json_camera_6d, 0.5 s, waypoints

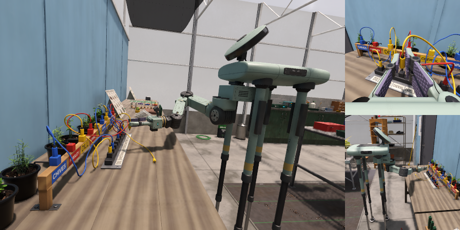R -201 41 885, -88 3 -47, -47 -21 86, 12. Base. Camera 1174, 8 -98 -16
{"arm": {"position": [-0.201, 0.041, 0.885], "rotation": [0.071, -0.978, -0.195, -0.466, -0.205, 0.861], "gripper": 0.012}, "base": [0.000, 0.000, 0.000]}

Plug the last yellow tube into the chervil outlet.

{"arm": {"position": [-0.199, 0.047, 0.887], "rotation": [0.057, -0.981, -0.188, -0.467, -0.192, 0.863], "gripper": 0.000}, "base": [0.000, 0.000, 0.000]}
